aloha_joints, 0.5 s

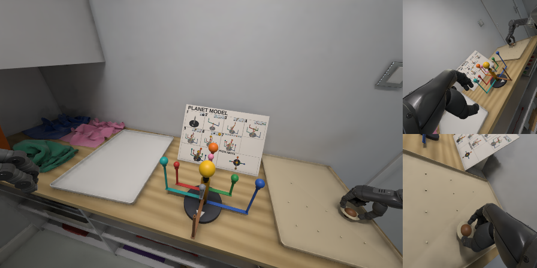R joints -36 53 80 78 92 -92 -61, 191 -696 803, 0 0 -100, 97 25 0, 20, tips 15 22 124, 15 71 126, 6 43 74, -10 40 66, -21 39 60. L joints 75 65 -21 124 117 -72 -6, 374 168 1079, 16 -39 -91, -33 84 -42, 42, tips 15 -18 124, 24 -75 125, 6 -75 125, -10 -40 66, -22 -39 59. Torso joints 174. Base. Head -23 23. Camera 168 -37 1276, 77 -36 -53, -38 -92 7
[1.308, 1.129, -0.364, 2.163, 2.041, -1.255, -0.106, 0.43, 0.015, -0.018, 0.124, 0.024, -0.075, 0.125, 0.006, -0.075, 0.125, -0.010, -0.040, 0.066, -0.022, -0.039, 0.059, -0.627, 0.917, 1.393, 1.361, 1.598, -1.600, -1.061, 0.21, 0.015, 0.022, 0.124, 0.015, 0.071, 0.126, 0.006, 0.043, 0.074, -0.010, 0.040, 0.066, -0.021, 0.039, 0.060, 0.174, 0.000, 0.000, 0.000, -0.398, 0.399]

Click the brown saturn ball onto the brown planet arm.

[1.309, 1.128, -0.365, 2.163, 2.040, -1.255, -0.105, 0.44, 0.015, -0.018, 0.124, 0.023, -0.076, 0.126, 0.006, -0.076, 0.125, -0.010, -0.040, 0.065, -0.021, -0.039, 0.059, -0.627, 0.913, 1.392, 1.364, 1.596, -1.599, -1.061, 0.12, 0.015, 0.028, 0.124, 0.015, 0.065, 0.126, 0.006, 0.043, 0.074, -0.010, 0.040, 0.066, -0.021, 0.039, 0.060, 0.174, 0.000, 0.000, 0.000, -0.398, 0.399]
